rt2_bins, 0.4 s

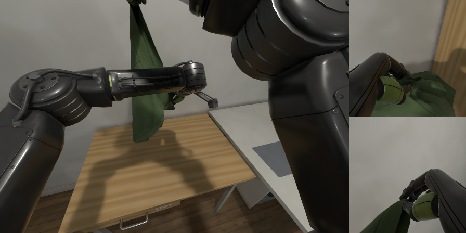R 597 54 1500, 72 -18 -67, 65 -17 74, 0, tips 16 45 122, 23 54 125, 5 54 124, -12 49 122, -28 51 109. L 556 -34 1171, 23 53 -82, -94 35 -3, 0, tips 16 -47 121, 21 -60 126, 4 -57 124, -12 -53 122, -28 -55 109. Base. Head -6 38. Camera 111 -9 1452, 79 -9 -61, -11 -99 0

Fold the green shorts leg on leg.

0 132 130 124 128 129 133 255 128 128 128 128 128 128 128 128 128 128 128 128 128 128 128 117 132 129 116 129 118 255 128 128 128 128 128 128 128 128 128 128 128 128 128 128 128 128 128 128 128 128
